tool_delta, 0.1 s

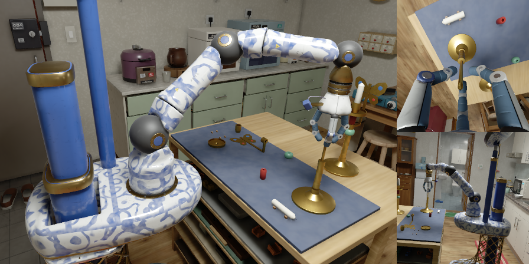R 396 389 787, -1 100 0, 31 0 95, 27, tips 0 -21 147, 19 11 147, -19 10 146. Base. Camera 1410, 1 43 90, 100 -2 0

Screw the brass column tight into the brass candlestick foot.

R499499499500500454490t500505500i495497500m504498501 B500500500
